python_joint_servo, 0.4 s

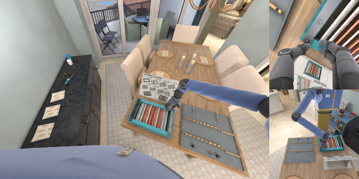R joints 73 33 -103 91 -69 -15 26, 730 -164 93, 0 -1 -100, -52 85 -1, 27, tips 0 -23 175, 15 27 178, -15 26 178. Torso joints 928. Base. Camera 132 23 975, 61 23 -76, 35 -94 0
arm.servo_j([1.271, 0.571, -1.793, 1.596, -1.197, -0.270, 0.459])
arm.gripper.move(0.027)
arm.move_thumb(0.000, -0.023, 0.175)
arm.move_index(0.015, 0.027, 0.178)
arm.move_middle(-0.015, 0.026, 0.178)
torso.move(0.928)
base.move(0.000, 0.000, 0.000)

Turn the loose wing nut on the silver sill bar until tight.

arm.servo_j([1.270, 0.598, -1.793, 1.606, -1.191, -0.273, 0.440])
arm.gripper.move(0.034)
arm.move_thumb(0.000, -0.029, 0.177)
base.move(0.000, 0.000, 0.001)
